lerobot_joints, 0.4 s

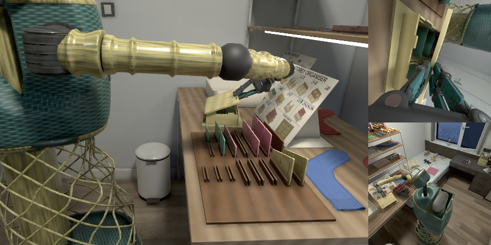R joints 87 8 80 53 145 107 -25, 764 109 129, -80 24 -55, -52 16 84, 11. Torso joints 605. Base. Camera 299 -1028 460, 17 91 -37, 98 -18 1
{"j1.pos": 87.0, "j2.pos": 7.8, "j3.pos": 79.8, "j4.pos": 53.0, "j5.pos": 144.5, "j6.pos": 106.7, "j7.pos": -24.7, "grip.pos": 9, "t1.pos": 605.0, "forward.pos": 0.0, "left.pos": 0.0, "turn_left.pos": 0.0}

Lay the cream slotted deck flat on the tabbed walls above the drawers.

{"j1.pos": 87.5, "j2.pos": 7.9, "j3.pos": 78.2, "j4.pos": 53.9, "j5.pos": 139.9, "j6.pos": 103.0, "j7.pos": -26.5, "grip.pos": 0, "t1.pos": 604.8, "forward.pos": 0.0, "left.pos": 0.0, "turn_left.pos": 0.0}
